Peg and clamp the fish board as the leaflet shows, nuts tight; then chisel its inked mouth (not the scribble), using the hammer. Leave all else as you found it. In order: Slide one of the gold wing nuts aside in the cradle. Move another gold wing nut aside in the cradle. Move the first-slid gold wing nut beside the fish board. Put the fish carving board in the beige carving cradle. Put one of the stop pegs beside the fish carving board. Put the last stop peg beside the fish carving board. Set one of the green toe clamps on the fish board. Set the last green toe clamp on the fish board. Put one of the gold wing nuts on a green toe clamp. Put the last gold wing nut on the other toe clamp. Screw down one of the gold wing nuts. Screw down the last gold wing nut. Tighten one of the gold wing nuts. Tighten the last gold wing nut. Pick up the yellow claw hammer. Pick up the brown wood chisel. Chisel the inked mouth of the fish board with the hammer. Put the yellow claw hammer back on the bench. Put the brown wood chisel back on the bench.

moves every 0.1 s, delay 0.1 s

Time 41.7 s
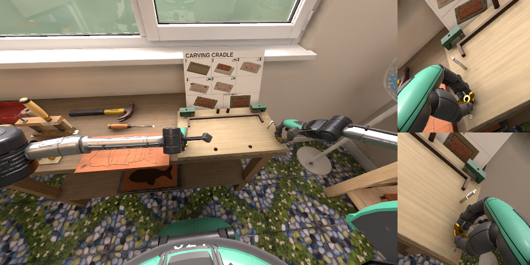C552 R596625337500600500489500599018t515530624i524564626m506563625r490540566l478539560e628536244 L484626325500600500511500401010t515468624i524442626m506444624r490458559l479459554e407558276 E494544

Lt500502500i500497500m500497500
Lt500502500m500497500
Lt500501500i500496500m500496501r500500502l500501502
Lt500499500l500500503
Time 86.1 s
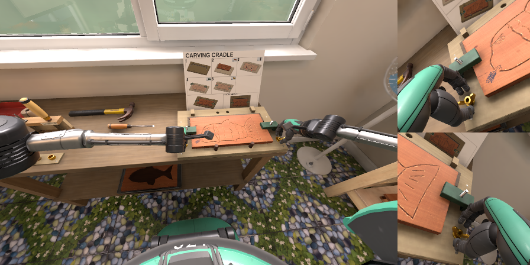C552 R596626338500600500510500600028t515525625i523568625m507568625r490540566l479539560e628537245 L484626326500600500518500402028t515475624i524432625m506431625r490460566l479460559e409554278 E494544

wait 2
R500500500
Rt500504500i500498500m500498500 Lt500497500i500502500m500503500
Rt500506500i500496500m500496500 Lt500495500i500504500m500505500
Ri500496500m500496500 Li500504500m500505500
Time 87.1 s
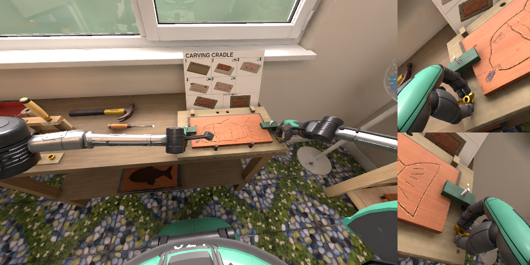C552 R596626338500600501509499600015t515532625i523563625m507562625r490540566l479539560e628538246 L484627326500600500518500402017t515470625i524438625m506439625r490460566l479460559e409555279 E494544

Rt500501500i500495500m499500500 Lt500494500i500505500m500505500
Ri500499500m500499500 Lt500498500i500505500m500501500
Rt500505498i500499499m500497498r500500498l500500499 Li500505500
Rm500497499r500500497l500500497 Lt500493498i500501499m500503498r500500499
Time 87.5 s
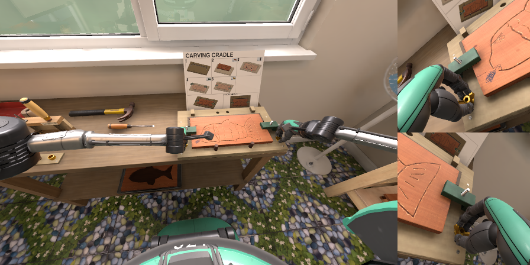C552 R596626338500600501509499600011t515533625i524559626m506561626r490540566l479539560e628537246 L484626326500600500518500402011t515469625i524443626m507442626r490460566l479460559e409554278 E494544

Rt500506498i500498499m500496499r500500497 Lt500490498i499501499m500505498r500500497l500500498
Rt500505499r500500497l501500497
Rl500501498 Lt500491498i499502499r500500497l500500497
Rr500501498 Lr500500497
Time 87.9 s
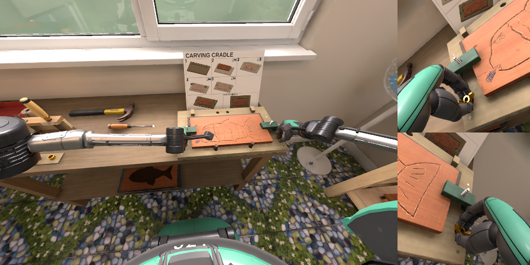C552 R596626338500600501509499600010t515535624i524559625m507561626r490540563l479539557e628537246 L484626326500600500518500402010t515468625i524443625m507442626r490460564l479460558e409554279 E494544

Lr500500497l501499498
Lm499505498r500499498l500499498
R500498500 L500500500
R500488500t501505499r500501499l501500499 L500496500e500495501
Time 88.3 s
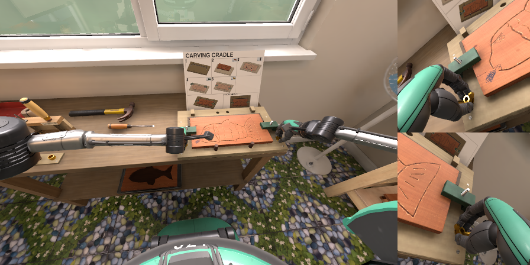C552 R596626338500600501509499600010t515535624i524559625m507561626r490541561l478540555e628537246 L484626326500600500518500402010t515467625i524443625m507442626r490460561l479460555e409554279 E494544

R500476501m499495498 L500491500m500506498r500499498l500500499e499493502
R500468500 L500487500e498493501
R499468500499498500500 L500486499e497494500
R498472504500493500500 L500484500e498493500
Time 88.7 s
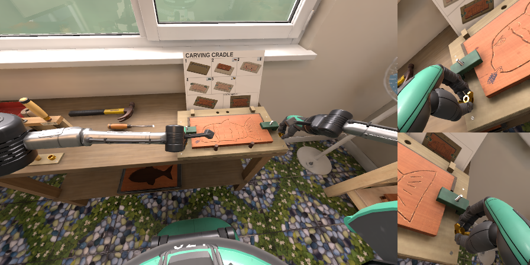C552 R596618338500600501509499600010t516535624i524559625m506560626r491542560l479540554e628533243 L484623326500600500518500402009t515467625i524442625m507442627r490459559l478459554e409552279 E494544

R497482506499487500500r499500499 L500485499e498493501
R496491508499483500500t500506498 L500485500
R496497510500482500500 L500485501
R496499511500482500500l500500499 L500485502500501500500
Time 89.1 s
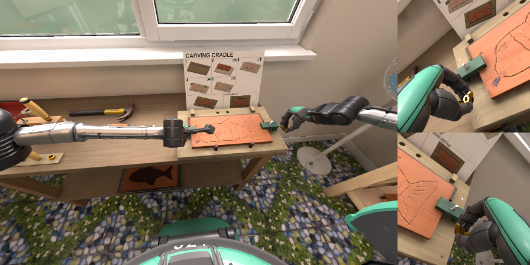C552 R595610340500600500493500600010t516535624i524559625m506560626r490542560l479540554e629531243 L484617326500600500518500402009t515467625i524442625m507442627r490458559l478459554e408550279 E494544

R496499510500481500500 L501486503500502500500
R496500509500481500500 L501488507500503500500
R496500509501481500500 L501491511500504500500
R496500510501481500500 L502494514500505500500
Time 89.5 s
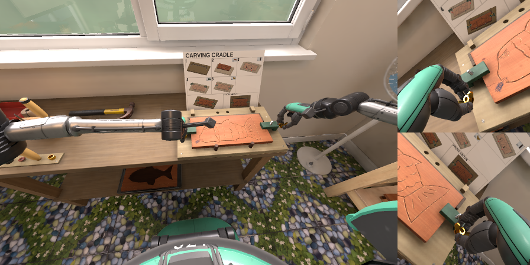C552 R594609344500600500467500594009t516535624i524559625m506560626r490541559l478540554e628535246 L485611327500600500515500401009t515467625i524442625m507442627r490458559l478459554e407547279 E494544

R495500510500481500500 L503497516500506500500
R495500510500481500500 L503499518500507500500
R496500510500482500500 L503499520501508500500e502496502
R496500509500482500500e493513517 L503499519501508500500e503495503
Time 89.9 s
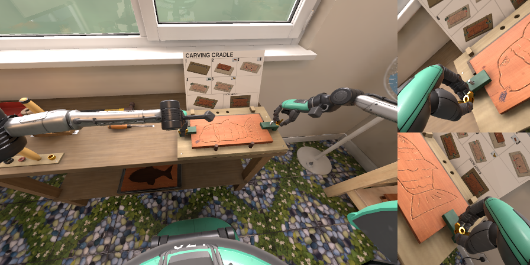C552 R591610349500600500442500581009t516535624i524559625m506560626r490541559l478540554e626542251 L486610334500600500507500400009t515467625i524442625m507442627r490458559l478459554e408546280 E494544

R496500509500481500500 L503500517500507500500e503496503
R496499509501481499500 L502500515500506500500
R495500509500482500500 L502500514500506499500
R496499508500484500500 L502500511501505499500
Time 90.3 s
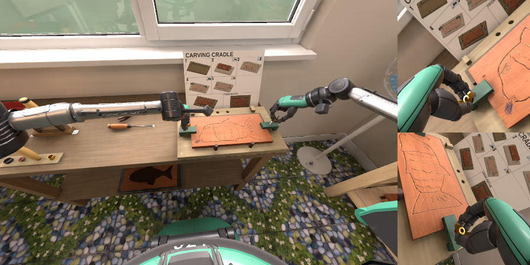C552 R590610352500600500422500563009t516535624i524559625m506560626r490541559l478540554e623547258 L487610341499600500496500400009t515467625i524442625m507442627r490458559l478459554e409544281 E494544

R497500506500488500500 L501500508500503500500t501493498m499507496
R498500503500493499500 L501499505500502500500
hold
R500499500 Lt500494499m500505498r500500501
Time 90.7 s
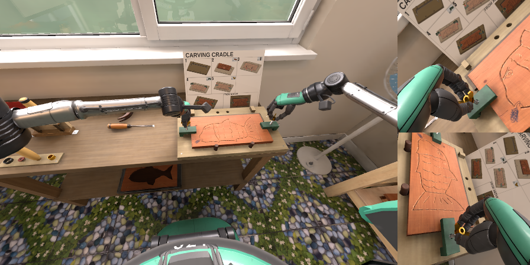C552 R588610355500600500413500548009t516535624i524559625m506560626r490541559l478540554e619551264 L487610345500600500491500400009t516467625i524442625m506442626r490458559l478459554e410544281 E494544

Ll501500501
hold
Lt500494498r500500501
R502502499502500502500 L500502499502500502500
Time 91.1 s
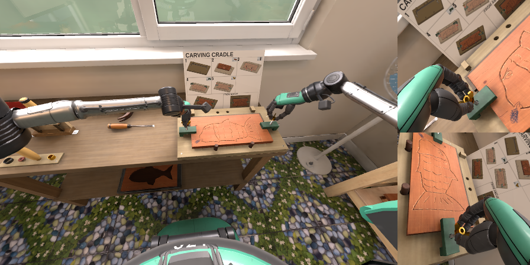C552 R588609355500600500412500548009t516535624i524559625m506560626r490541559l478540554e619552264 L487610345500600500490500400010t516467625i524442625m506442626r490459560l479459554e410544282 E494544

R504505499504500505500 L501505499504500505500
R505508499505500505500 L502507498504500506500
R503508499504500503500 L501507499502500505500
R501507499502500502500 L500507499
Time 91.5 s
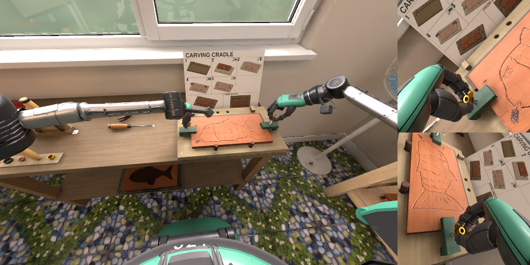C552 R589611355495600505412494547009t516535624i524559625m506560626r490541559l478540554e620552263 L487612345494600504490503401010t516467625i524442625m506443626r490459560l479459554e412545282 E494544

R499507499 L500507500
R499509499 L499508500
R499512499 L500509500
R500510501 L500508500t499494498
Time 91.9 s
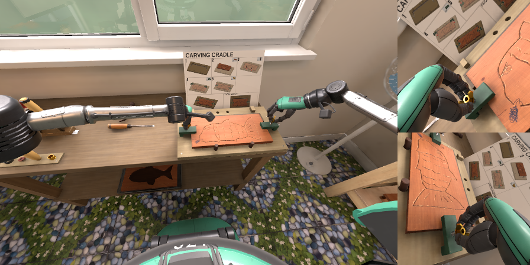C552 R590614355494600506412491547009t516535624i524558625m506560626r490541559l478540554e620553262 L488615345492600505490504401010t516467625i524442625m506443626r490459560l479459554e413547283 E494544

hold
hold
hold
R500501500500508500500t499505499i499497500 L500501500500507500500t499493498m500506497e496495498
